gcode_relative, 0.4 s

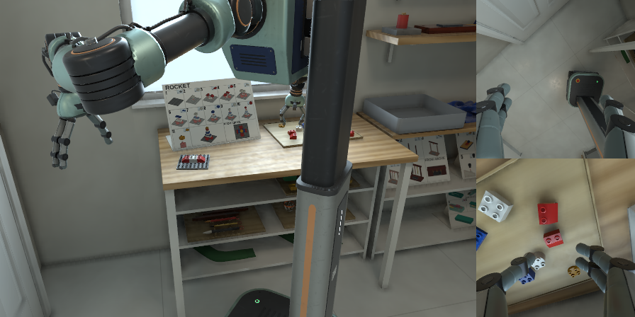R 246 -694 71, 13 -15 -98, 92 39 6, 59, tips 0 -39 145, 12 38 147, -12 37 147. L 366 395 336, 0 0 -100, 0 -100 0, 126, tips 0 75 145, 12 -74 147, -12 -74 147. Base. Camera -362 973 717, 43 -79 -43, -88 -47 -1

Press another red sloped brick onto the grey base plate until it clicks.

T1 G91 G1 X-1.4 Y0.1 Z-6.0 A0.2 B0.2 C0.3 S57.7
T1 M100 (thumb) 0.0 1.6 0.0
T1 M100 (index) 0.0 -1.6 0.0
T1 M100 (middle) 0.0 -2.2 0.0
T2 G91 G1 X0.7 Y0.0 Z-0.2
